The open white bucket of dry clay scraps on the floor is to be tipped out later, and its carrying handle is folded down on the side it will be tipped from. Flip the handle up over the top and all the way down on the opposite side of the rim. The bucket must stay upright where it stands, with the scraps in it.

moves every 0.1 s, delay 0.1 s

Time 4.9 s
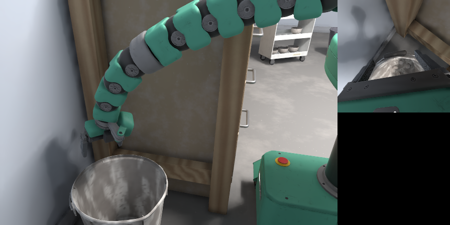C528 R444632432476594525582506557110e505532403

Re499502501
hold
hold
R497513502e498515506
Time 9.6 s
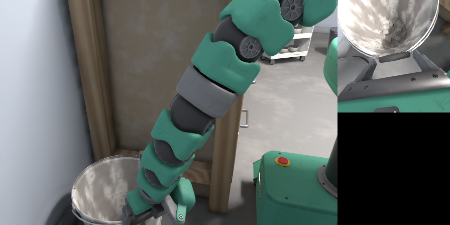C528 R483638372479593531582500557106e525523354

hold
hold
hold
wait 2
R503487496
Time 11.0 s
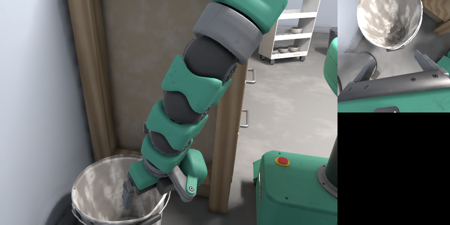C528 R486614366479593531582500557106e531501357

R501499501
hold
hold
hold
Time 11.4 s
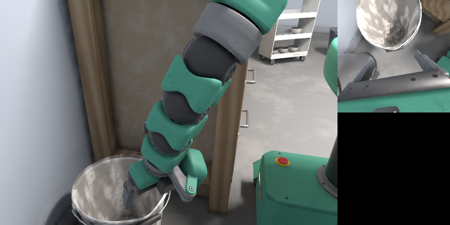C528 R487614366479593531583500556106e531501357

hold
hold
hold
hold
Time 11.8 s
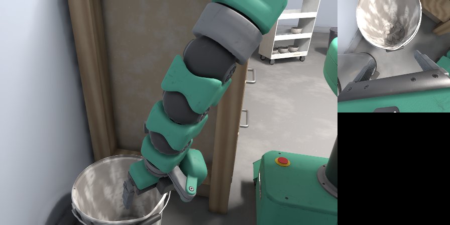C528 R487614366479593531583500556106e531501357

done
